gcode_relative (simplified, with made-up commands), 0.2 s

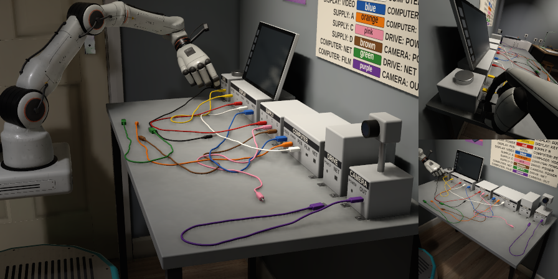R 722 235 832, 43 -11 -90, -6 -99 9, 0, tips 25 54 154, 30 79 157, 9 64 89, -14 62 80, -31 59 72. Base. Camera 189 -1816 1327, 23 92 -31, 97 -24 -1

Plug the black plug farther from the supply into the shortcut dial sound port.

G91 G1 X4.1 Y-0.6 Z-0.6
M100 (thumb) 0.6 1.4 -1.1
M100 (index) 0.4 -1.2 -2.0
